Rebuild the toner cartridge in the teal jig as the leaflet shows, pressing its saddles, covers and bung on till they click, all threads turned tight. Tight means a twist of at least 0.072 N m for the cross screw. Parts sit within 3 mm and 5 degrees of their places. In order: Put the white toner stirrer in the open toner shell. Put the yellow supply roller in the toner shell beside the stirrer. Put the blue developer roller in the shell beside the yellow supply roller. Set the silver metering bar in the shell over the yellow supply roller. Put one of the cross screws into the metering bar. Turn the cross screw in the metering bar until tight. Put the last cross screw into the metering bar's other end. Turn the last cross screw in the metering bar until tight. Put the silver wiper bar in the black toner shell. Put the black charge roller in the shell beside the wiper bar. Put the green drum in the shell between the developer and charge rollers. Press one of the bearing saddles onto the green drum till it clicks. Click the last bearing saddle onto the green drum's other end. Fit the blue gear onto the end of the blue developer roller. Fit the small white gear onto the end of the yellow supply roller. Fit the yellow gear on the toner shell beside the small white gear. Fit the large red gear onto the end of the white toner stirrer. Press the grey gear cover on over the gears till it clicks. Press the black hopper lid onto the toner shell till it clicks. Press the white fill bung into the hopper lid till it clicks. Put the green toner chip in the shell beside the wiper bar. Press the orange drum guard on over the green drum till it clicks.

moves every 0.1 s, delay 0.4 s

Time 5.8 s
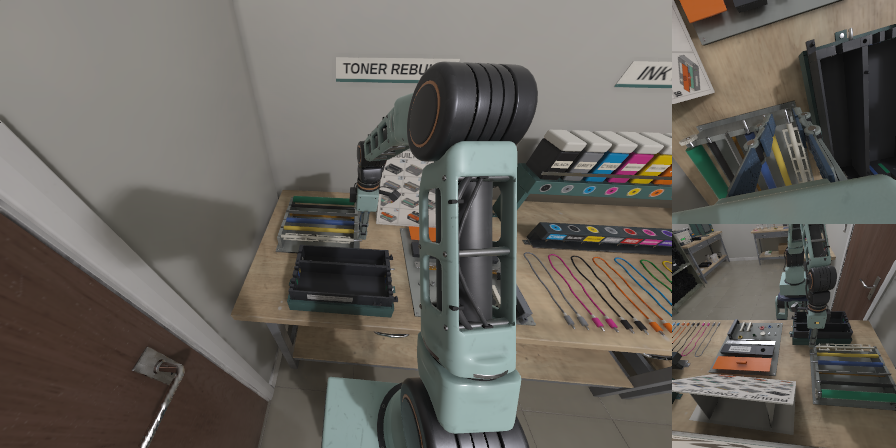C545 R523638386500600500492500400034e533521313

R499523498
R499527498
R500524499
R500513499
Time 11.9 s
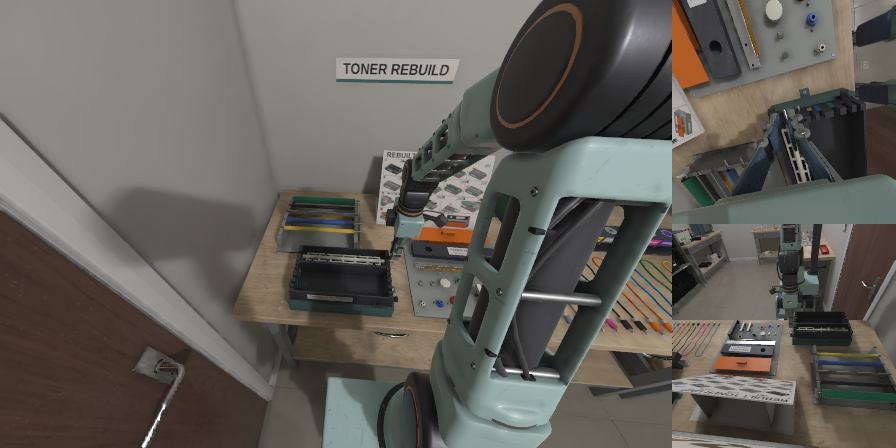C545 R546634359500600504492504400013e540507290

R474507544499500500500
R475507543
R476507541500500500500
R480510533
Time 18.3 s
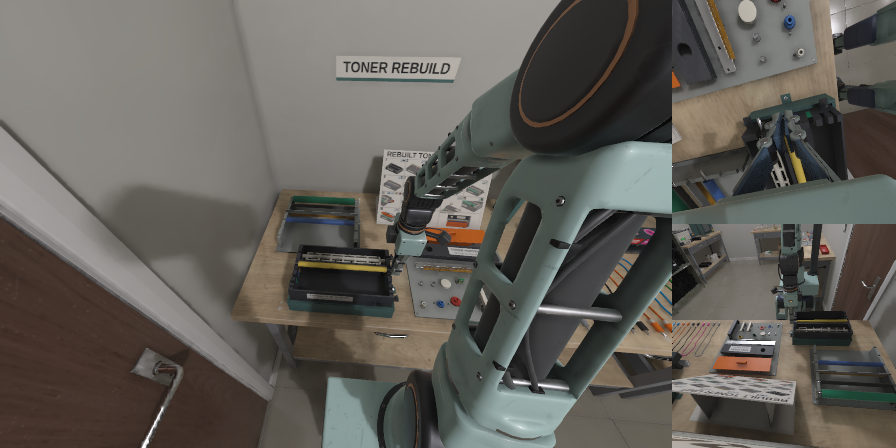C545 R545639347499600501493501400004e541505286

R500500500
hold
R500500499500500500500
R500499498500501499500
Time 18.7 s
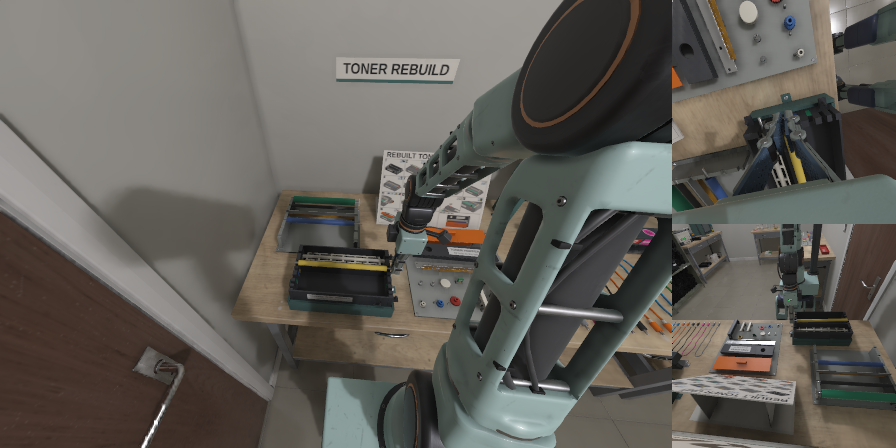C545 R545639348498600501493501400004e541506286

R500500498499501499500
R499503499499501499500
R500505500
R500505499
R500506499
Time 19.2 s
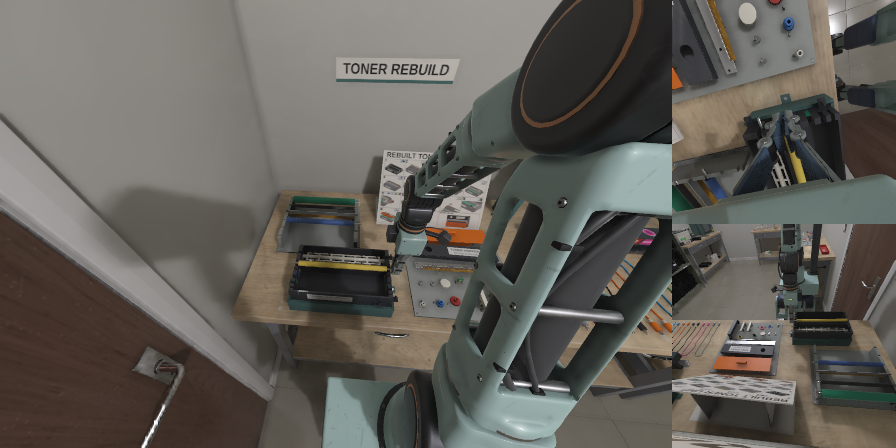C545 R545639347499600501492501400004e541505286

R500506500
R500506500
R500506500
R500506500
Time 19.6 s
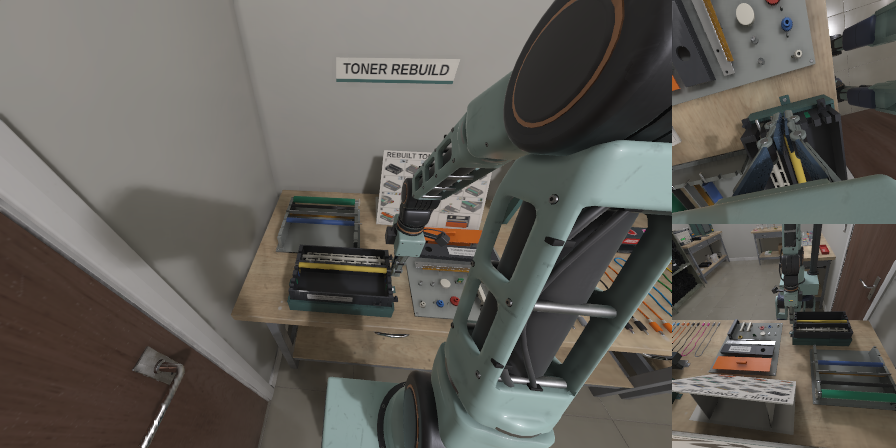C545 R545641347500600501491501400004e541506287

R500505500
R500505500
R500504500
R499503500
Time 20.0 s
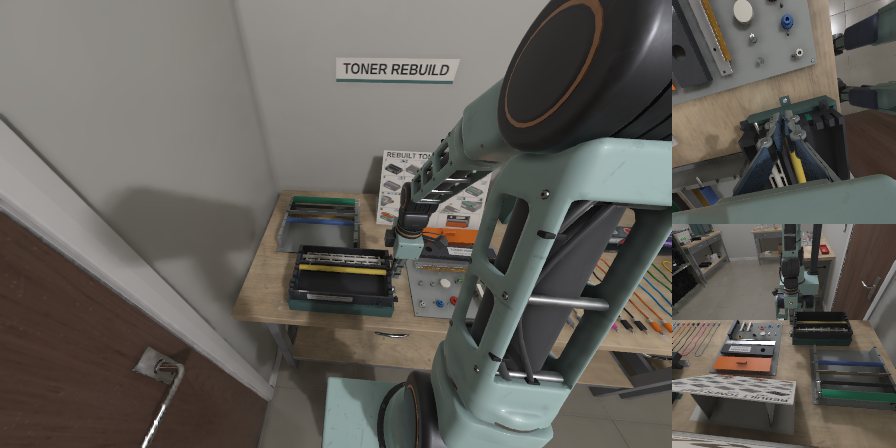C545 R545644347500600501491501400004e541507289

hold
R500500500
hold
hold
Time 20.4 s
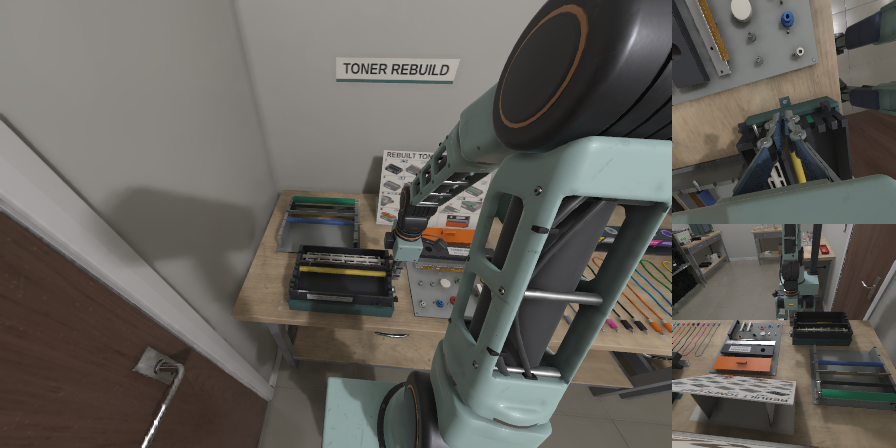C545 R545646347500600501491501400004e541507291

R500500499
R499500498500500500510
R499500498500500500507
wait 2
R500495500
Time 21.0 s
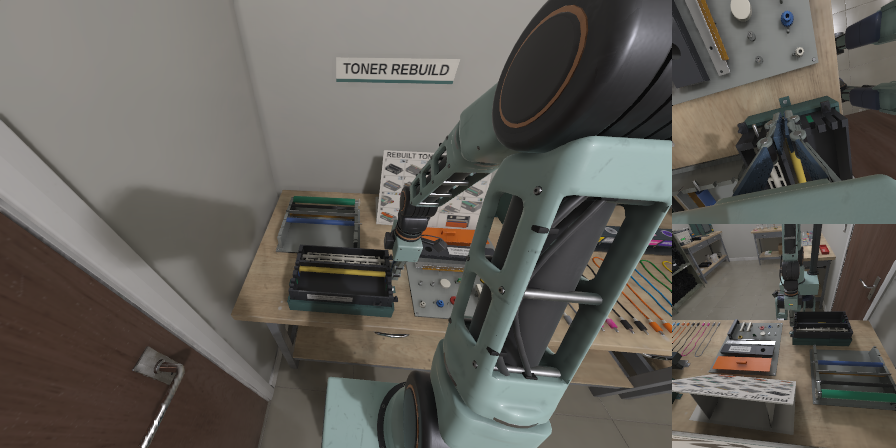C545 R545646347500600501491501400004e541508291

R500485500
R499475501
R498468502
R495468505
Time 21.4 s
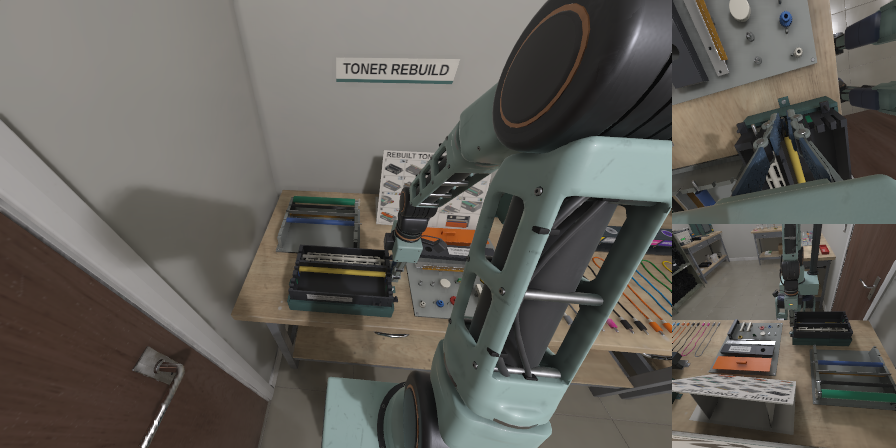C545 R545646346500600501491501400013e541507291

R489476511501500500500
R482487518501500500527
R474496527502500500500
R468501534503500500500
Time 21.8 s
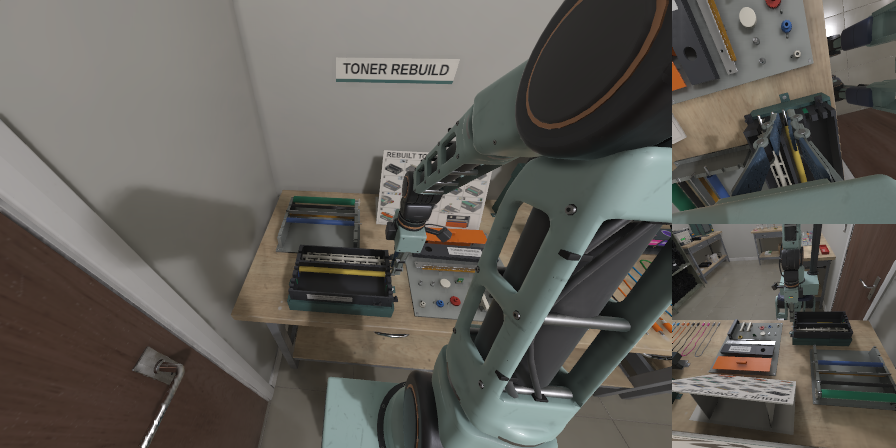C545 R544634347500600501491501400013e540505284

R465503537504500500500
R465502537504500500500
R465502536504500500500
R465502537504500500500
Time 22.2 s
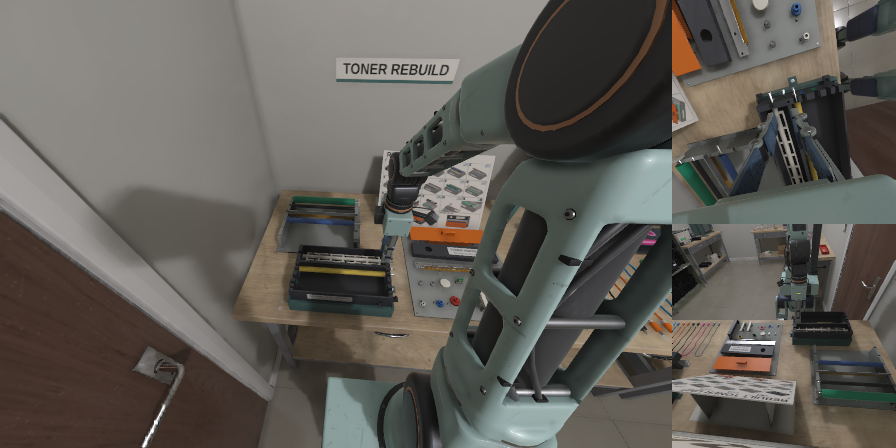C545 R535629356500600503491504400032e538504284

R465502536504500500500
R465502537504500500500
R465502537504500500500
R465502537504500500500
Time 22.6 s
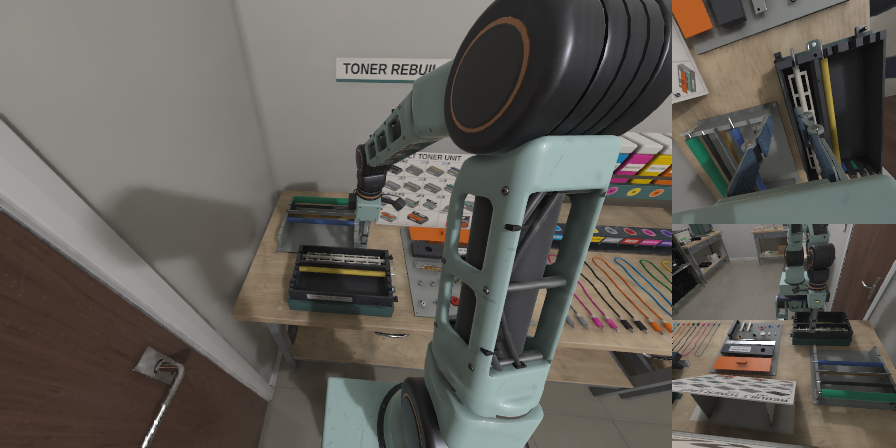C545 R520630372501600508491508401040e534509295

R465502536505500500500
R466502536505500500500
R467503535504500500500
R471506531504499500500
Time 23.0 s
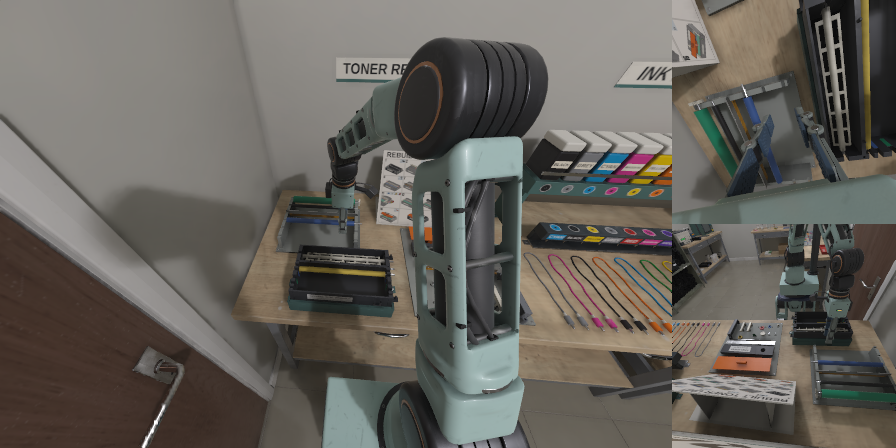C545 R504631388501599513491513401040e528516306

R478512523
R485517515502500500500
R493520508
R498517503
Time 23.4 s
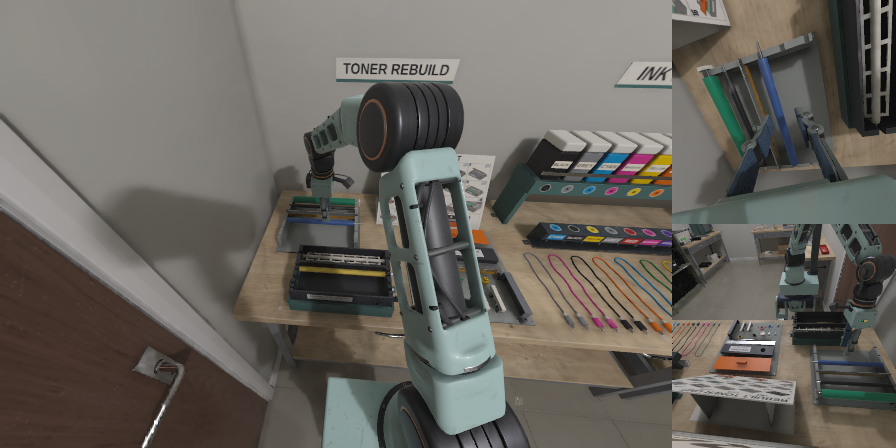C545 R490632404502598518491518402040e520525316

R500509500
hold
hold
R501508500501500501490
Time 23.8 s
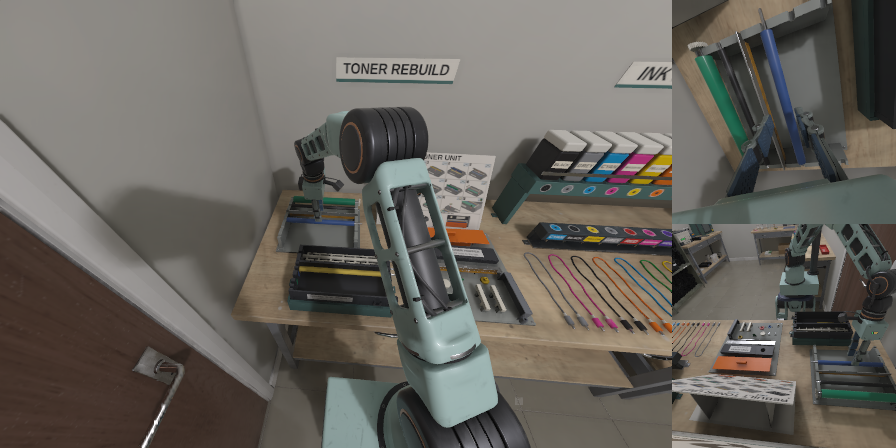C545 R485639409502598520492520402040e515533322

R501516500
R501519500501500501500
R500516500
R500509499
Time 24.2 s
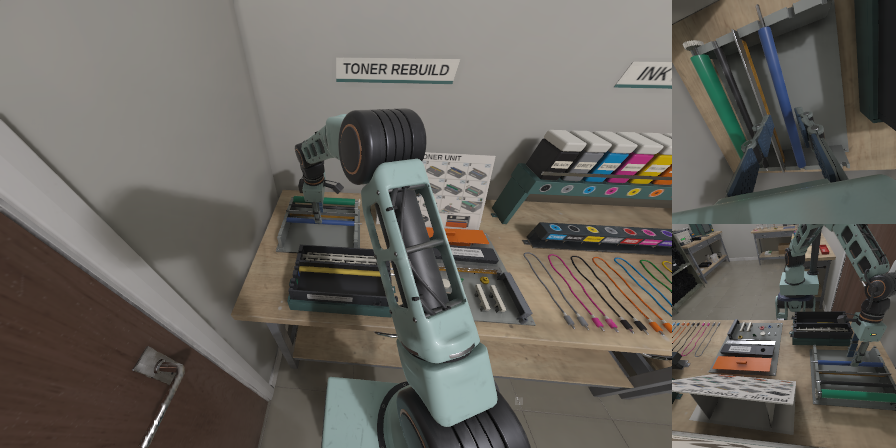C545 R484641410502598521492521403040e515534323

hold
R500500500
R500500500500500500485
hold
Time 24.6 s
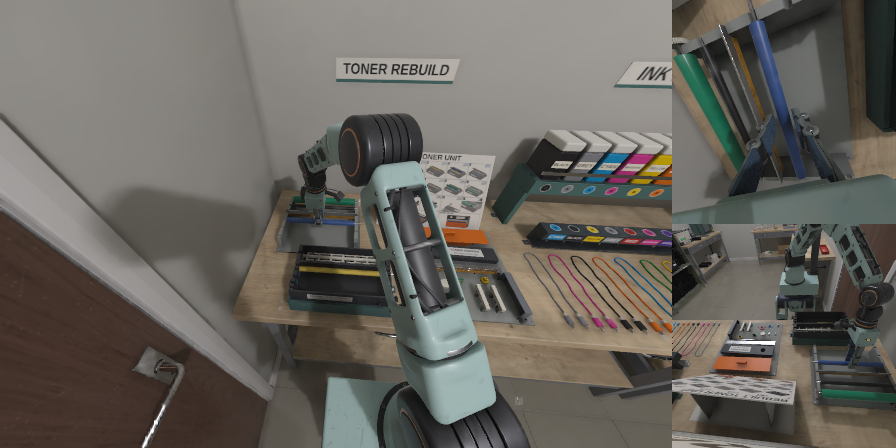C545 R485648409501598522491522403030e515536325

hold
hold
hold
hold
hold
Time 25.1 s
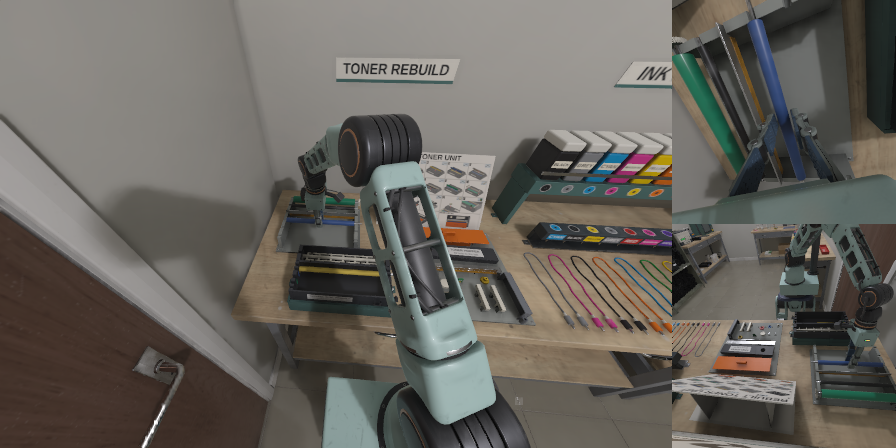C545 R485649409501598522491522403021e515536325

hold
R500489500
R500478499
R502471495
R504472488
R508478478
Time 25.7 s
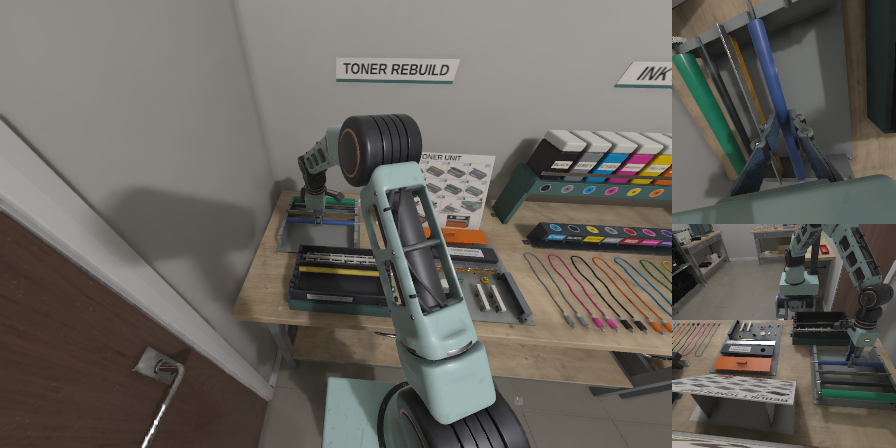C545 R485648409501598522491522403019e515536325

R511485468499500499500
R513489460e505472471
R515490455499500499500
R516490453499500498500
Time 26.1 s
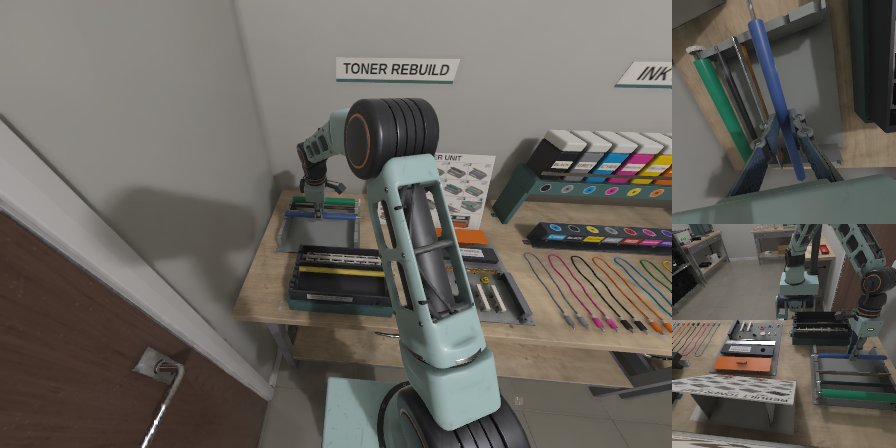C545 R486637406501598522491522403019e517530320

R516491453
R515491453
R515490453499500498500
R516490453
